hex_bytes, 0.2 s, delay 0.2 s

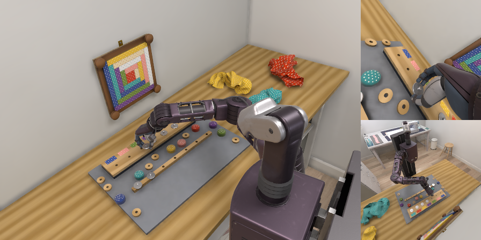R -207 799 840, -1 100 0, -89 -1 46, 28, tips 13 19 104, 20 59 105, 5 60 105, -8 34 50, -18 34 46. Base. Camera 881, -6 63 78, 100 9 0

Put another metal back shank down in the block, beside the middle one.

7EA84F81A800800800D70800800800800800800800800800800800800800800800800800800
